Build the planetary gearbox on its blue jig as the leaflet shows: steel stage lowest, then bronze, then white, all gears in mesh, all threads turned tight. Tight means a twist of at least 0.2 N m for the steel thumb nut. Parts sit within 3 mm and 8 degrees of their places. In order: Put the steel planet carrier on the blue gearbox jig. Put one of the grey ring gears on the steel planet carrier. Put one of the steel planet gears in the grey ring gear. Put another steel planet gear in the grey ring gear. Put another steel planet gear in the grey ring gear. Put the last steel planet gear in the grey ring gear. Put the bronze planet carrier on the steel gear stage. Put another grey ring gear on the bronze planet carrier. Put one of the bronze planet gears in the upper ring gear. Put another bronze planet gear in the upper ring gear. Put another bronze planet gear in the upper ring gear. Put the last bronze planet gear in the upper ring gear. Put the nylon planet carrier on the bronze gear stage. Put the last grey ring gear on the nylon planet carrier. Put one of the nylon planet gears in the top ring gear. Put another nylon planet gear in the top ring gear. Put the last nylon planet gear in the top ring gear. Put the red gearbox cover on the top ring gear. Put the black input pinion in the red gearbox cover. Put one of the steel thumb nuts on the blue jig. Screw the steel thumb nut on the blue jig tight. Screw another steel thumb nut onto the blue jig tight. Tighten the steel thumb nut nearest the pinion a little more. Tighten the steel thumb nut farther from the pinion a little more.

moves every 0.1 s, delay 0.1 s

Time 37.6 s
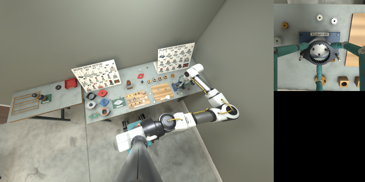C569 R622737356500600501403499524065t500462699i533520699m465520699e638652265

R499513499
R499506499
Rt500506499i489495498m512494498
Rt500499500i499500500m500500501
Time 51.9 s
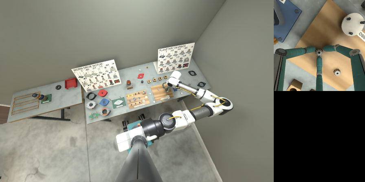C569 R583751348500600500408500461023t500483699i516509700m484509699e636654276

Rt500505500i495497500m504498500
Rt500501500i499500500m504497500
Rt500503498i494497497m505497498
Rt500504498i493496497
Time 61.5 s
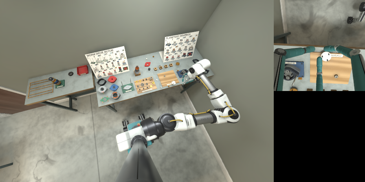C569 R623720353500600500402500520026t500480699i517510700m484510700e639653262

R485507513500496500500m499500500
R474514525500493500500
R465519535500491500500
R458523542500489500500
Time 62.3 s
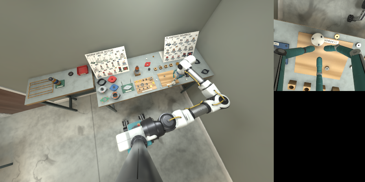C569 R605731373500600500400500503028t500479700i518510700m483510700e634655283

R453526546501488500500m499501500
R459525541501489500500
R465522534501491500500e475509539
R476519523501494500500
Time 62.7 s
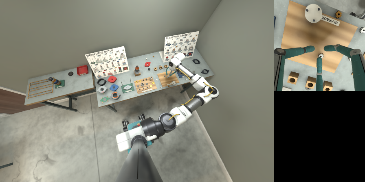C570 R591740387500600499401500490028t500479699i518510700m482511700e626659300

R485515514501496499500
R492510506
hold
hold
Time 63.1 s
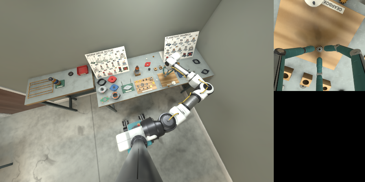C570 R586745392500600500401500485029t500479699i518510700m482511700e621661307

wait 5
R499498498
hold
hold
hold
R500505498
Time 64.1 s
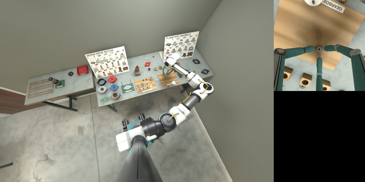C570 R586745392500600500401500485029t500479699i518510700m482511700e621661307

R500512498
R500516498
R499515499
R499509499
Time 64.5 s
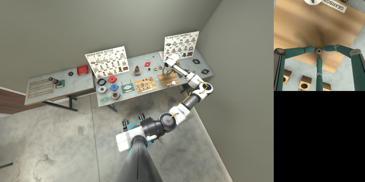C570 R586749392500600500401500485029t500479699i518510700m482511700e621661307

R499504499500500501500
hold
R500499499t500502500i497498500m503498500
Rt500505500i495497500m505497500
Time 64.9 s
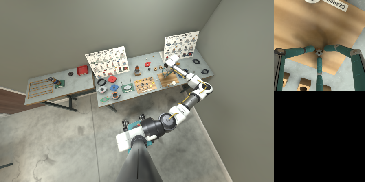C570 R586751392500600500401500485029t500479699i518510700m482511700e621662307

Ri495497500
Rt500505500i495497500m505497500
Rt500505500i495497500m505497500
Rt500501500i498499499m501499499
Rt500503498i493496497m506497497
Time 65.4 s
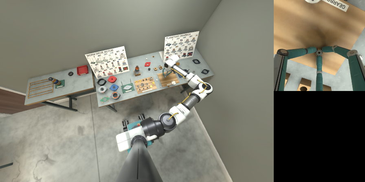C570 R586751392499600500401499485017t500485700i513507700m487508700e621662307

hold
Ri494497498
hold
hold
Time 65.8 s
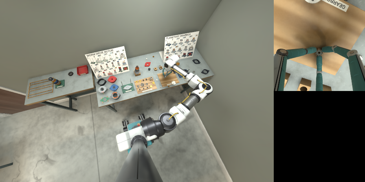C570 R586751392499600500401499485016t500485699i512507700m488507699e621662307

R500492499m505498499
R501486499500501500500
R504478499500504500500
R508473500500507500500
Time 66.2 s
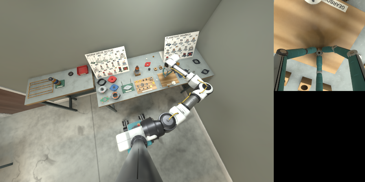C570 R586749392499600500401499485016t500485699i512507700m487507700e621662307

R514470501500510500500
R520469503500512500500
R528470504500513500500
R535471505500515500500
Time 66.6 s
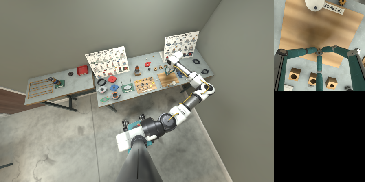C570 R591740393499600500400499496016t500485699i512507700m487507700e622660306

R544472506500517500500
R550473507499518501500
R557475508499520501500
R562478509499521501500
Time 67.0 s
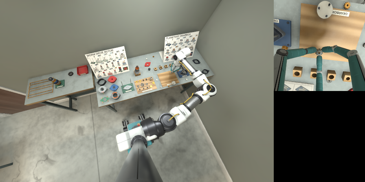C569 R605732395498600500401499514016t500485699i512507700m487507700e623658304

R564481510500522500500
R564483510500522500500e491495512
R559487509500520499500t500503500i494496498m506498498
R554491508500518499500
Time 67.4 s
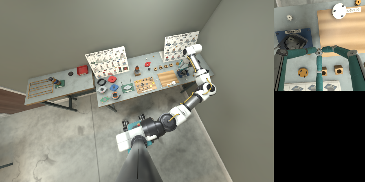C569 R625726399497600499407498537016t500485699i512507700m487507700e622657306

R547496507500515499500
R541501505500513500500
R535506504500512500500
R529510503500511500500
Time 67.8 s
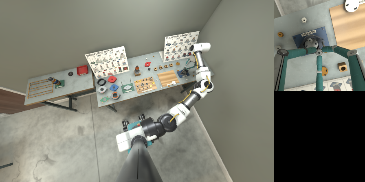C570 R640725401497600499415498552016t500485699i512506700m488507699e618656311

R523515502500508499500
R518519501500506499500
R513524499
R508527498
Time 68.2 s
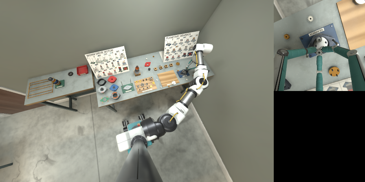C570 R648731403496600499420498560016t500485699i512506700m488507699e612657317

R503526497
R499521496
R498513495e483507515
hold
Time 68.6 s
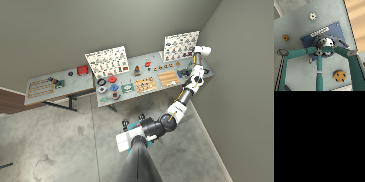C570 R651739403497600499421498561016t500485699i512506700m488507699e607660322

Rm504497499
hold
hold
hold
